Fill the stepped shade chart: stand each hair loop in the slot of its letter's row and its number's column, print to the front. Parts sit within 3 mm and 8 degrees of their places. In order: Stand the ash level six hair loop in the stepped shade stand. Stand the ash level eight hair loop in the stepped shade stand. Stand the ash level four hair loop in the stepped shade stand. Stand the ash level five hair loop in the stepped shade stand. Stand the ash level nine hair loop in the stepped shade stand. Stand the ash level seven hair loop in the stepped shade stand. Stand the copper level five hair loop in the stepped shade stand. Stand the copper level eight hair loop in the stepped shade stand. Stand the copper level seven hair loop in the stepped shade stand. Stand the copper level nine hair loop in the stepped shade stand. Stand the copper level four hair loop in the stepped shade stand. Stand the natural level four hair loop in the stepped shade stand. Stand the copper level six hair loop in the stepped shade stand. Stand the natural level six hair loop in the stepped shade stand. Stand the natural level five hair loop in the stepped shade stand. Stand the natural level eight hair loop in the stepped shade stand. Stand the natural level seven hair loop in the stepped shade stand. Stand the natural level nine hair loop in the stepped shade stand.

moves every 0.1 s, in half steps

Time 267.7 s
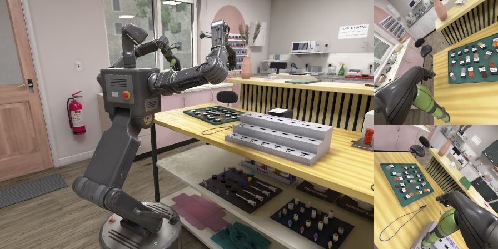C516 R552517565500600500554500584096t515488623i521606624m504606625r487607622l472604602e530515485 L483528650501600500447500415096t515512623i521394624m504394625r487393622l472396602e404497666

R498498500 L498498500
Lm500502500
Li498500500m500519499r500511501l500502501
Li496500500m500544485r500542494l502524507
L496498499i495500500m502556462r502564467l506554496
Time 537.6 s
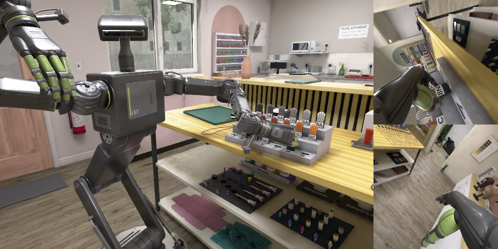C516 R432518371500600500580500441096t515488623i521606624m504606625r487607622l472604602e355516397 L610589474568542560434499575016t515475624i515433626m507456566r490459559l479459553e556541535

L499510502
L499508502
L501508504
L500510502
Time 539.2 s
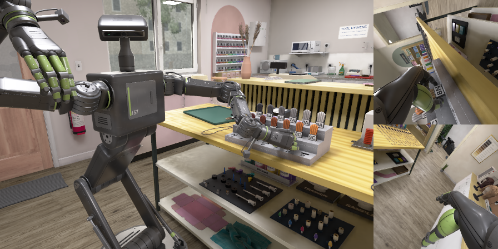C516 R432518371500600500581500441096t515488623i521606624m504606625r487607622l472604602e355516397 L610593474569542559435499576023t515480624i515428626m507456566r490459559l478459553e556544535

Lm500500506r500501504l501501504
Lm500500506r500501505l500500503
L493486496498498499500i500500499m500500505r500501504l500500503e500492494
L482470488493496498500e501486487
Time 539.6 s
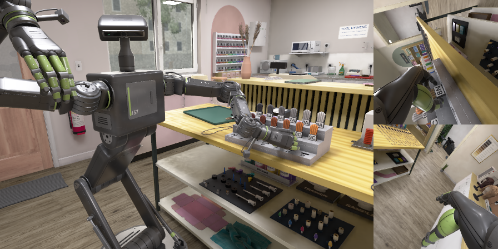C516 R432517371500600500580500441096t515488623i521606624m504606625r487607622l472604602e355516397 L610592473569542560435500576023t515479624i515426626m507457572r490460564l478460557e556543534

L478446485486490493500m500500502r500500502e501482487
L481426490479484489500t500501500l501500501e501480489
L490412502474482486500e502476500
L496408516472480487500t500504500i500497500e502472510
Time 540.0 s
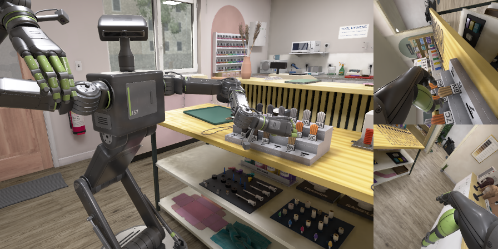C516 R432518371500600500580500441096t515488623i521606624m504606625r487607622l472604602e355517397 L606578471566546560428516568023t515480624i515426625m507457574r490460566l479460558e556538533

L504414538472478487500l500501501e502474524
L509424558472478487500e502478541
L513434573472478487500
L513444583472478489500
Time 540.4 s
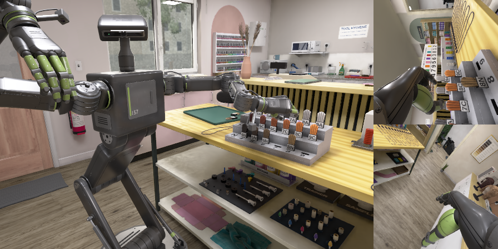C516 R432518371500600500581500441096t515488623i521606624m504606625r487607622l472604602e355516397 L607561482561552559421536549028t515483624i515424625m507457574r490460566l478461559e556533542

L513454592474476488500
L514458595474476488500
L515462597474476488500e486492568
L516466601474476488500e483488569
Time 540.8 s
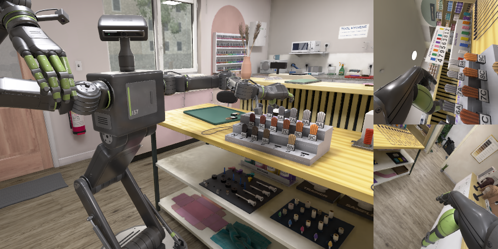C516 R432517371500600500580500441096t515488623i521606624m504606625r487607622l472604602e355517397 L610552503556559558418552526028t515483624i515424625m507457574r490460566l478461559e554532557

L512470602473476491500
L509476605473476491500
L507484606475476490500
L503490607474474488500
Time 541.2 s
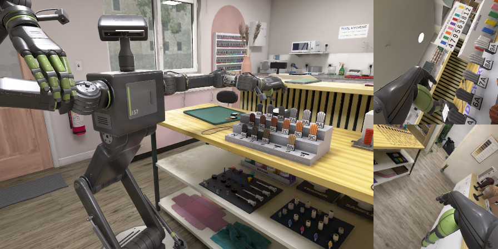C516 R432517371500600500580500441096t515488623i521606624m504606625r487607622l472604602e355517397 L612547525550567555421561499028t515483624i515424625m507457574r490460566l478461559e548532573

L496498604474474488500
L492506605475474490500
L487512602475474490500
L484516599477474490500
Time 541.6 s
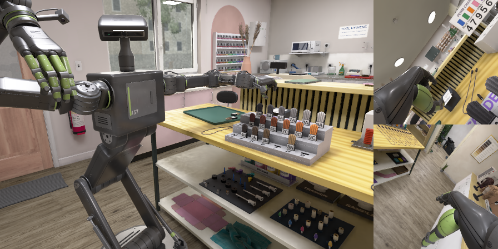C516 R432517371500600500581500441096t515488623i521606624m504606625r487607622l472604602e355517397 L610549548546573551429564472028t515483624i515424625m507457574r490460566l478461559e539534587

L481520596477474490500
L478524592475474490500
L475530589475474490500
L474532585477474490500
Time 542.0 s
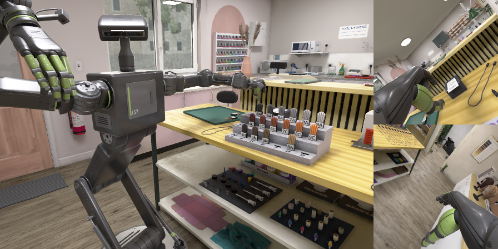C516 R432517371500600500581500441096t515488623i521606624m504606625r487607622l472604602e355517397 L605554569543578545442562447028t515483624i515424625m507457574r490460566l478461559e528533599

L473534581477474490500
L472536577477474490500
L472536575477472490500e456502530
L473536571477472490500e459504527
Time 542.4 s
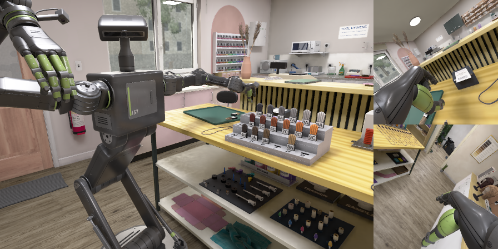C516 R432517372500600500580500441096t515488623i521606624m504606625r487607622l472604602e355517397 L598562586542582539461555426028t515483624i515424625m507457574r490460566l478461559e517533606

L472536569477472490500e459502525
L474534567477472490500e460500523
L475536564479474489500e462502520
L475534562479474489500e463502518
